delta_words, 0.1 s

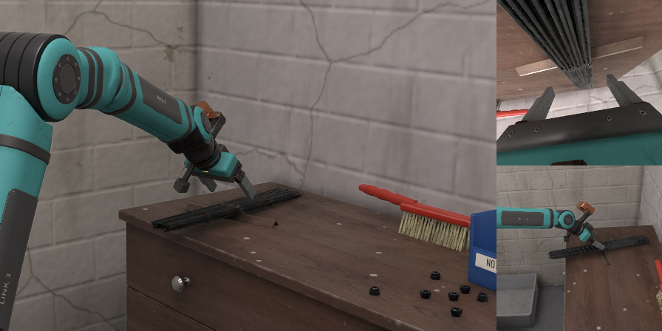R -28 445 1776, 40 70 59, -83 0 56, 94. Camera 511, 1 21 98, 100 -2 0

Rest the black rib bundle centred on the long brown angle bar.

R left 14 up 36 near 20
